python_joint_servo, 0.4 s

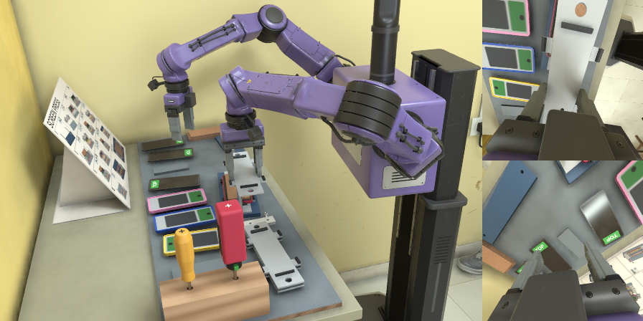R joints 136 22 41 78 -14 -94 -94, 570 -176 133, -1 1 -100, 43 90 0, 76. L joints 138 40 61 112 -25 -100 4, 426 133 138, 0 1 -100, -100 -4 0, 55. Torso joints 656. Base. Camera 514 1118 662, -7 -89 -45, -99 11 -6
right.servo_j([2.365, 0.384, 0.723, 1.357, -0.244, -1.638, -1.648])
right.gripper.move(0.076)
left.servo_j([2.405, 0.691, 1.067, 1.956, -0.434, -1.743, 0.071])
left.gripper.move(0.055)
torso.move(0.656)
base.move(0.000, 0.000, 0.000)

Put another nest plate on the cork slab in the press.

right.servo_j([2.142, 0.490, 0.792, 1.164, -0.415, -1.650, -2.240])
left.servo_j([2.316, 0.431, 1.135, 1.792, -0.429, -1.653, 0.054])
left.gripper.move(0.049)
